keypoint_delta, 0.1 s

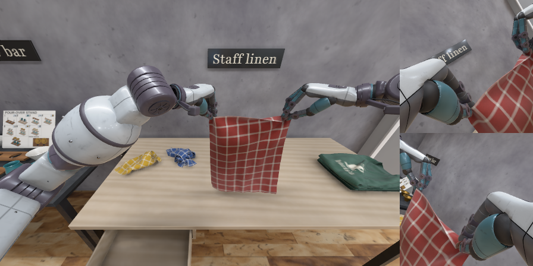R 331 178 469, -42 82 40, -58 -58 58, 0, tips 22 51 153, 30 65 155, 6 61 153. L 40 180 469, 33 82 46, -47 57 -68, 0, tips 20 -56 152, 31 -66 156, 6 -60 153. Base. Head 0 29. Camera 1474, 0 48 88, 100 0 0

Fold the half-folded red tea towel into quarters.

R500500500t505539480i498472486m501489493 L500500500500500500500500500t506464481i496530485m501509495 B500500500
